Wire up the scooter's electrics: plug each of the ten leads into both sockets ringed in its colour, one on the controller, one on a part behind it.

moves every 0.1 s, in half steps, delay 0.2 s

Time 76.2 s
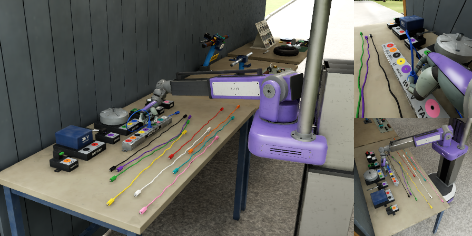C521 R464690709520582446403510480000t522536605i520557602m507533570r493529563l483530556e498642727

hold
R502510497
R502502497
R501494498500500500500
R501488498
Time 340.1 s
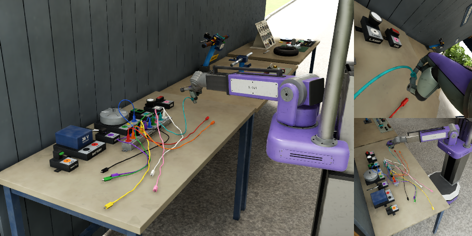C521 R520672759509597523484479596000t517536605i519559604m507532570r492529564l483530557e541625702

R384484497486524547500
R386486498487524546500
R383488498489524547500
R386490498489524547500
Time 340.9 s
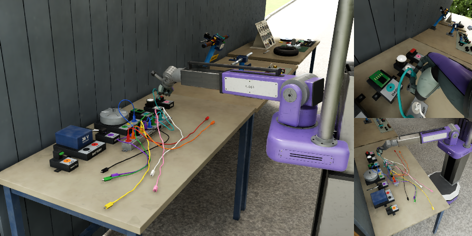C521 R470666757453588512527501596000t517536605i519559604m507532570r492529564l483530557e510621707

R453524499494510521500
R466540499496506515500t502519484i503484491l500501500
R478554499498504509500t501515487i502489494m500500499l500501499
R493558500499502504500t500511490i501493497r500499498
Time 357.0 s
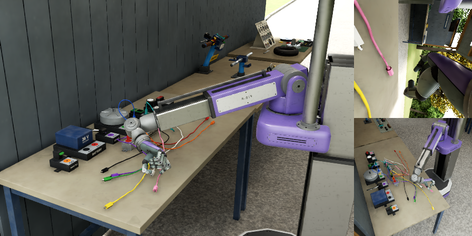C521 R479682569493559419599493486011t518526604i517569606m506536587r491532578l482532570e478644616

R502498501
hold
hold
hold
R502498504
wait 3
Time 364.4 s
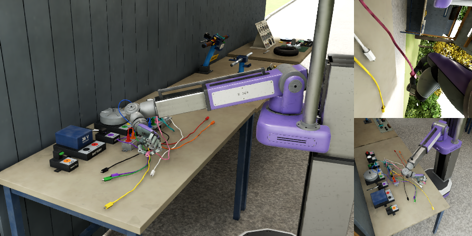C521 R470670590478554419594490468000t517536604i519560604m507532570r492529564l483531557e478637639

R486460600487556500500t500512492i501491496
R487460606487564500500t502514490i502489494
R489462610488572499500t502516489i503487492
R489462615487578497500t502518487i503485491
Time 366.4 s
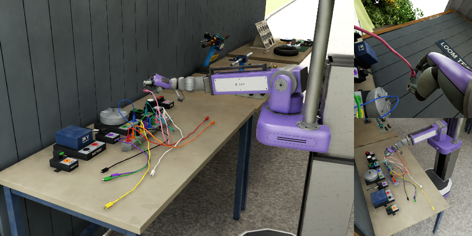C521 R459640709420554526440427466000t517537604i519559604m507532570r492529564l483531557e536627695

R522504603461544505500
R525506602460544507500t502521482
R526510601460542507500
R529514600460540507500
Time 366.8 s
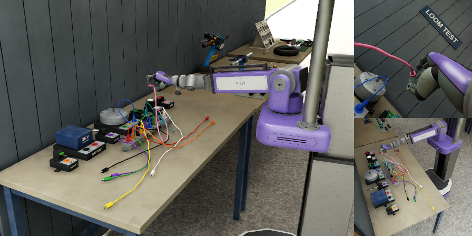C521 R463641732428561533438422508000t517537604i519559604m507532570r492529564l483531557e537627702

R529516600460542510500
R528516595461540511500
R520512569471530508500
R513508545480520503500
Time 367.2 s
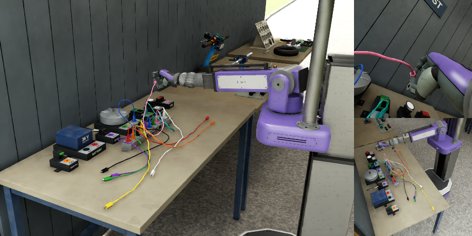C521 R469645753434567534450428548000t517537604i519559604m507532570r492529564l483531557e536627710

R510504533486514502500
R511502531488514503500t501517485i503486493m500500499r500500498l501500500
R510502530489514504500t500513488i502491496l501500499
R510504530489514504500t500510490i502493497
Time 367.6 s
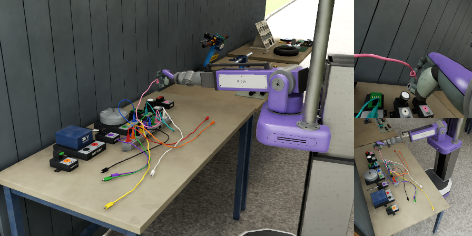C521 R472648764437571533462436567000t517537604i519559604m507532570r492529564l483531557e535626715

R514508541484520508500t500510491
R520516566471532511500i501491496l501500501
R525522585463540512500
R525524589460542510500t501510492i501488493
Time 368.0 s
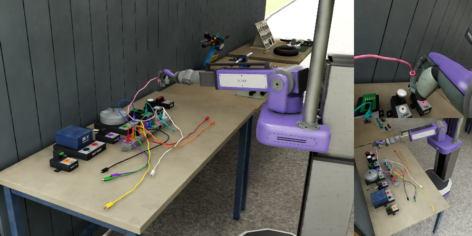C521 R474649771438572532472442577000t517538603i520562606m507532569r492529563l483531555e533626719

R522526583460538510500t502512492i502485492m500500501
R519528577463534509500t502514491i503484490r499500500
R515526569467530510500t503516488i504482488
R511526561470526510500t503518486i504481487
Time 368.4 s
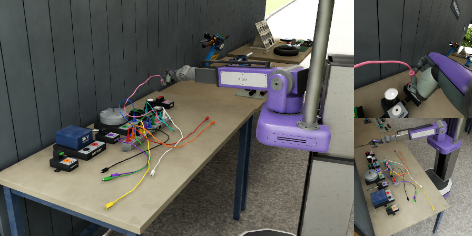C521 R478655789441576528500465594000t515538602i518561606m507532569r493529563l483531556e528625732

R510526553473520509500t504519485
R507526546474518508500t503518487i503483488
R504524538477516507500t503519485i504481487
R501522531481514505500t503517486i503483488r500500499
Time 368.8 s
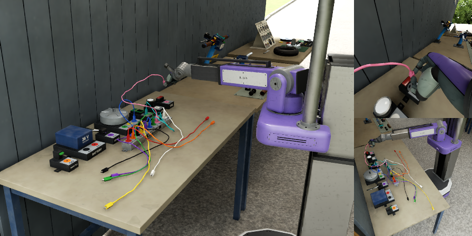C521 R480661802441578521520488597000t516538603i519560605m507532570r492529564l483531556e524624745

R502522524484512505500t503514489i502487492m500500499
R499520517486510505500t502510492i501491496r500500498l500500499
R500518510488508506500t502509492i502492496l500501500
R501516506491506505500t501509492r499500499
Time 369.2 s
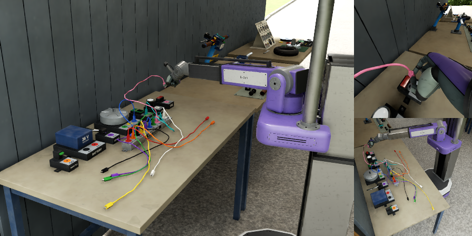C521 R480666809439578516530504595000t516538604i519560604m507532570r492529564l483531556e521625755

R505516504493506502500l501500501
R506514502494504501500
R506516499
R507526498
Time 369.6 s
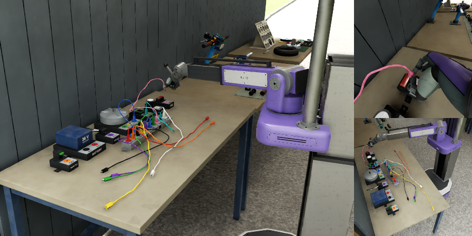C521 R480671811438577513535512593000t516537603i520560605m507532569r492529563l482531556e520627758

R508534496
R507540498
R504536498
R501526498
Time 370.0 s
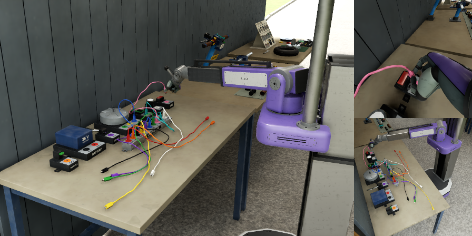C521 R481676811437577513535513593000t516537603i520560605m507532569r492529563l483531556e521632758

R501516498
hold
hold
hold
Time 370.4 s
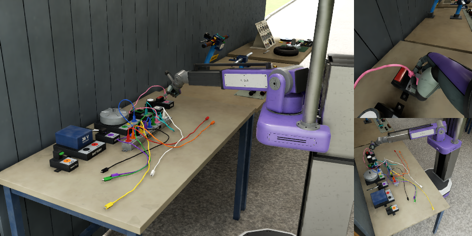C521 R482682811438577513535513593000t516537603i520560605m507532569r492529563l483531556e521637758

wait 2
R501496498
hold
R500498497
hold
R501498498
hold
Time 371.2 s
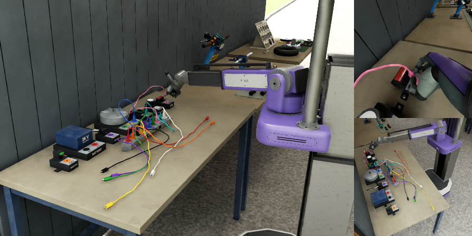C521 R482682810438577513535513593000t516537603i520560605m507532569r492529563l483531556e521637758

R503492500
R501484498
R501464498
R501446498
R506434499500498497500t502509493m500500501l501500501
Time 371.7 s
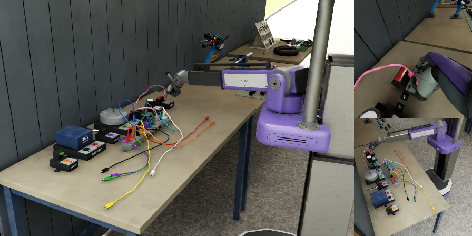C521 R482681810438577513535513593000t516537603i520560605m507532569r492529563l483531556e521636758

R508424499503494492500
R517430498505486484500
R524438498508478473500
R536450500512468461500
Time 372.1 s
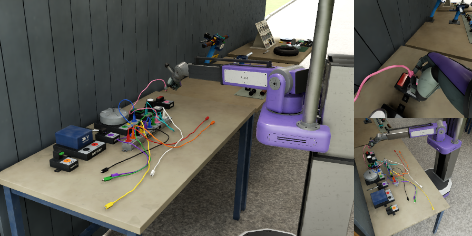C521 R482669810439579512534512593000t516537603i520560605m507532570r492529563l483531556e522625758

R542458497517460452500
R548472497519454446500t503511492
R548484497518454443500t503513490i501489494
R550502498519454442500t503515489i502487493
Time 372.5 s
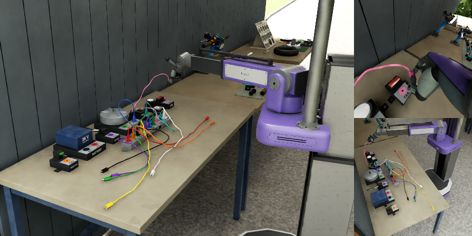C521 R490658810459591509514497599000t516537603i520560605m507532570r492529563l483531556e525614758

R550518498519452442500t503517487i502486491
R550538498519452442500t503518485i503484490
R548554497518452443500t503520483i503482488
R546570495518454443500
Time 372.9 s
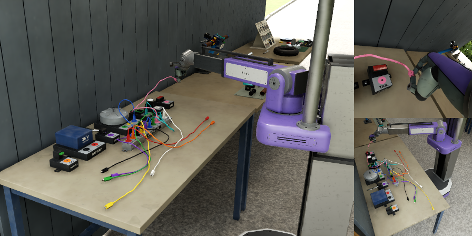C521 R501659810496599515475484596000t517537603i520560604m507532570r492529563l483531556e529612757

R546580495518454443500
R539586495516460449500t503518485i503484491
R534584496513468460500t502515487i502488493m500500499r500500499
R524580495509476472500t502511491i502492497l501500500
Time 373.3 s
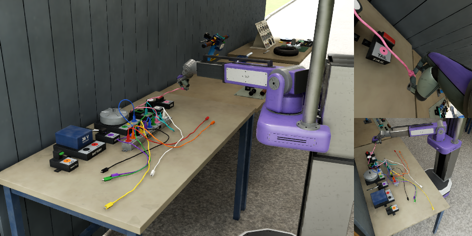C521 R512672811527590533439489579000t517538604i519560604m507532570r492529563l483531556e533625754

R515576497506484482500t501510491i501493497
R508570499502492491500
R503560500l501500501
R501540498
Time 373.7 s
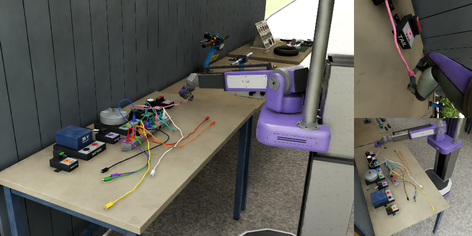C521 R518690811539580546424499565000t517538604i519560605m507532569r492529563l483531556e536641752

R501522498
R501508498i502491496m500500501
Rt503512491i502488494
Rt504514490i503486493
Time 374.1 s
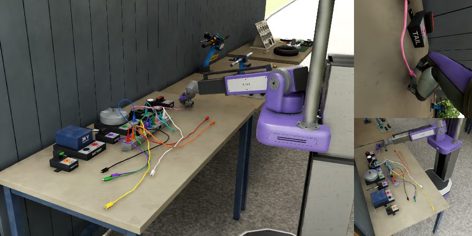C521 R518698811539579547424500565000t516538603i518561605m507532569r492528563l483531556e536649752

Rt504516488i503484491
Rt503514491i503486493l500500501
Rt501506497i501495498r500501500
Rt500499500i499500500r501500500l501500500
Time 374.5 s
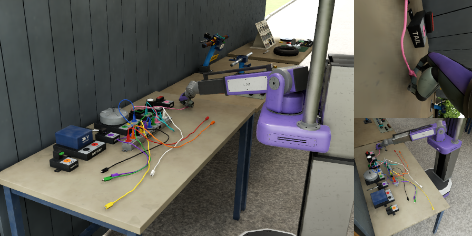C521 R518698811539579547424499565000t516538602i519561605m507532570r492528563l483531556e536649752

Ri500501500r500500499l501500500
Rt500499500r500500499
Rt500499500i500501501r499500500
Rt500497500i499503501
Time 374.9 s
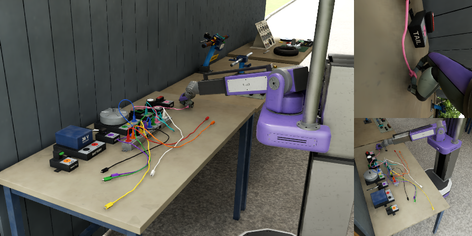C521 R518699811539579547424500565000t515537603i518562605m507532570r493529563l483531556e536649752

Rt501492501i499507501m500500504r499500503l500500502
Rt502489502i499509501m500501504r499501506l500500505
Rt502493502i499509501m499503512l500501510
R500500500t501498500m499502511r500502509l500501507
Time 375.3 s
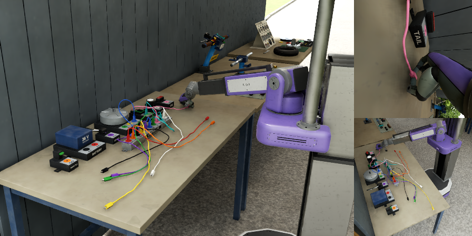C521 R518699811539579547424500565001t515533603i518564605m507532571r492529564l483530556e536650752

Rm500503510l500500506
Rm500502506r500501506l500502507
Rt500502500i500499500
Rt501506498i501494498m500500499r499500500l500501501
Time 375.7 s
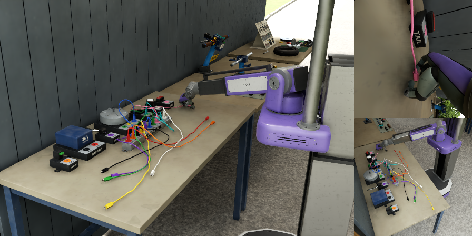C521 R518699811539579547424500565012t517526604i517572605m506535584r492530574l482531565e536650752

Rt501511497i502489496m500498496r500499496l501499497
Rt501513495i502486494m500498496
Rt500494502i500502502m500501502r500501502l500501502
Ri498507504m500501503r500501503l500501502
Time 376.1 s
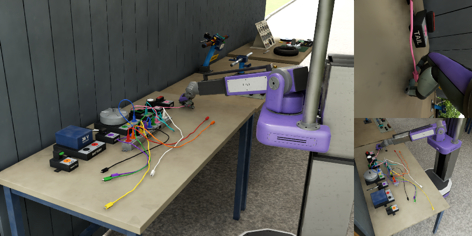C521 R518699811539579547424500565004t518532602i518567603m506535584r491531576l482532568e536650752

Rt499489503i498508504m500501503l500501502
Rt500496501i499506503m500501502l500500502
Rt500499500
hold
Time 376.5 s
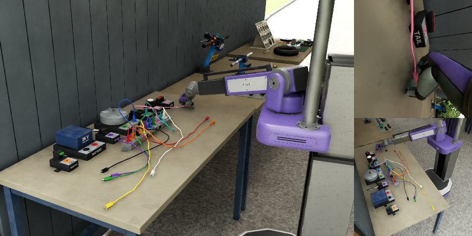C521 R518699811539579547424500565009t518527604i518568605m506535586r492531578l482532569e536650752

hold
Rt500501500
R502496501
R502488501i500502501
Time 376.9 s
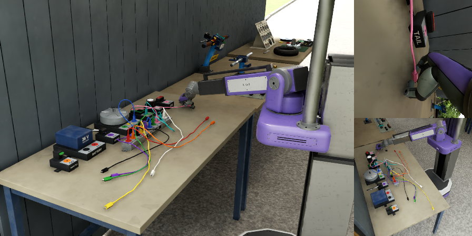C521 R518699811539579547424500565012t518526604i517570606m506536587r492531578l482532570e536650752

R502476501500504497500i500500499
R502466501500510493500i500498499
R502462504502526484500i500498499
R503458510508544476500
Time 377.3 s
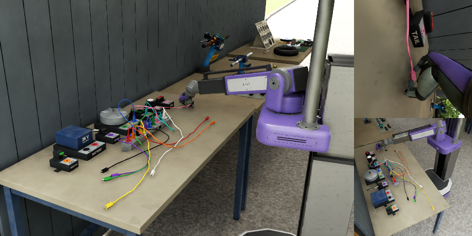C521 R518697811540579546424500565012t518527604i517571606m506536587r492531578l482532570e535647752

R500448513520556475500
R497440513530558478500
R494454508531544483500
R495474504524530488500
